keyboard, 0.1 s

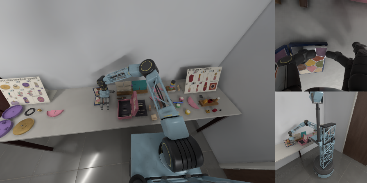R -355 877 569, -10 98 -19, 13 -17 -98, 27, tips 0 -27 158, 30 105 171, 0 23 160, -30 105 171. Base. Camera 1705, 0 78 63, 100 0 0

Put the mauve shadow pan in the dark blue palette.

> f2 x15
